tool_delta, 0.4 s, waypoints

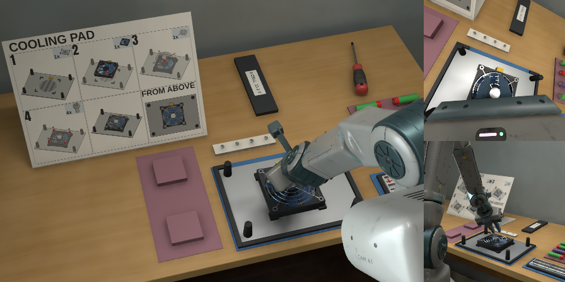R 144 1110 844, -14 81 58, 78 -27 56, 20. Base. Camera 1181, -1 77 64, 100 1 0

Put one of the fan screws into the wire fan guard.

R533493516527482435500 B500500500
